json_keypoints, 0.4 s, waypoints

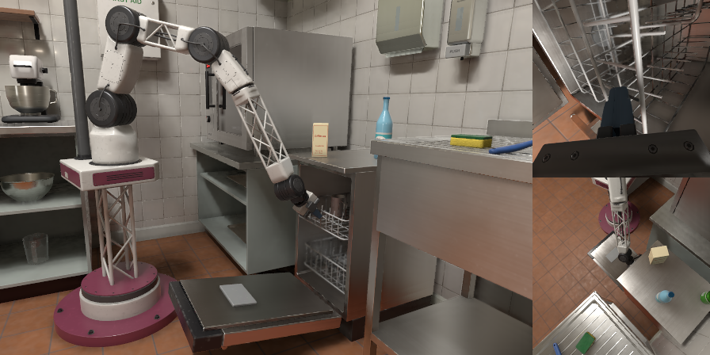R 612 -646 497, 71 -19 -68, 66 -17 73, 0. Camera -486 -1584 951, 64 74 -20, 76 -65 1
{"arm": {"points": [527.1, -623.2, 578.4, 605.8, -644.0, 489.6, 618.9, -647.5, 504.3]}}

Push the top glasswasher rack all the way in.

{"arm": {"points": [558.9, -631.4, 578.1, 638.5, -652.8, 490.3, 651.5, -656.2, 505.2]}}
